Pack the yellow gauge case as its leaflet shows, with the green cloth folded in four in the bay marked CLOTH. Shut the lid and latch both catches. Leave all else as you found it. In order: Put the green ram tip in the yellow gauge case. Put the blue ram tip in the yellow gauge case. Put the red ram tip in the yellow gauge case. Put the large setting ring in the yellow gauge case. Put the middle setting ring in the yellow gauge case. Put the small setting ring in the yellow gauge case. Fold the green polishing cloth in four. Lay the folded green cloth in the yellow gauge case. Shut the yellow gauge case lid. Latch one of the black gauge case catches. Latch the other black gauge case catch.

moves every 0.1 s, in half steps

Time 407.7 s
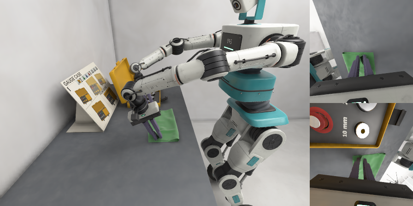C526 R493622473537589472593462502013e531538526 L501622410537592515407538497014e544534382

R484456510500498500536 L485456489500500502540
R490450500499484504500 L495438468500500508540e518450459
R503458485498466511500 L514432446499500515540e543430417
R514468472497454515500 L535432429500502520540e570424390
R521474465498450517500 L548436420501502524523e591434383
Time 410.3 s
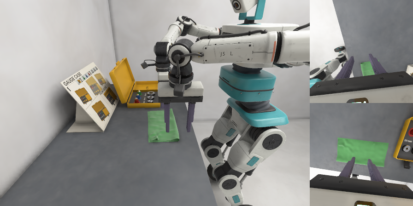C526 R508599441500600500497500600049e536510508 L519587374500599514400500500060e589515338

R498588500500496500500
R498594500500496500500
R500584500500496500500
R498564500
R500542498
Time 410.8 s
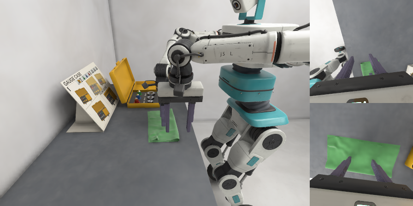C526 R507620442501600500493500600079e534524505 L519587374500599514400500500060e589515338

R500526500
R500514500
R500506500e498514509
R500506500e498514509
Re500504502
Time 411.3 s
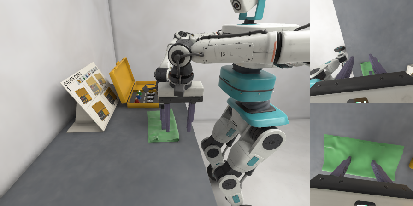C526 R507625441500600500493500600080e534528505 L519587374500599514400500500060e589514338

hold
hold
R500506500500500500490
R500506500500500500490
R500506500500500500490
hold
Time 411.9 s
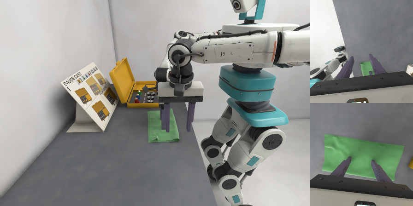C526 R507625441500600500493500600080e534528505 L519587374500599514400500500060e589515338

hold
R500506502500500500490
hold
hold
hold
hold
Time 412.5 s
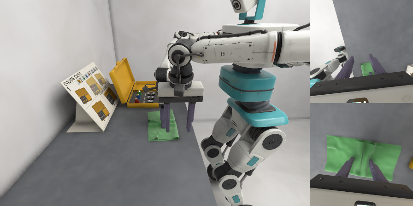C526 R507625441500600500493500600060e534527505 L519587374500599514400500500060e589515338

hold
hold
R500506500500500498490
R500506500500500498490
R502506500500500500490
hold
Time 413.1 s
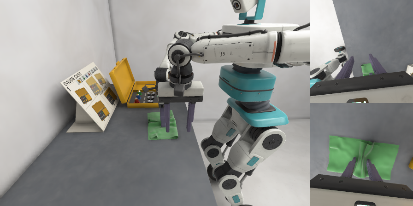C526 R507625442500600500493500600040e534528505 L519587374500599514400500500060e589515338

R502506500500498500497
hold
hold
R502506500500500498490
R502506500500500498490
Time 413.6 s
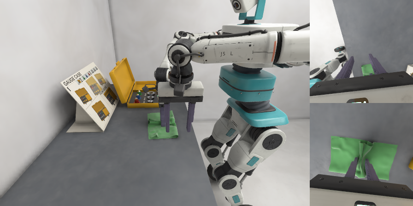C526 R507625441500600500493500600028e534528505 L519587374500599514400500500060e589515338

R502506502500500500490
R502506502500500500490
hold
hold
R502506500500500500491
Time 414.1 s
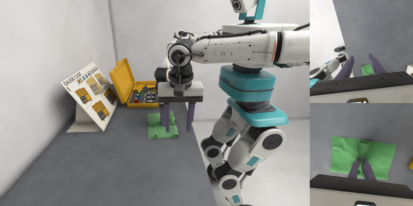C526 R507625442500600500493500600011e534528505 L519587374500599514400500500060e589515338

R502506500500500500491
R502506500500500500495
R502506500500500498495
hold
hold
hold
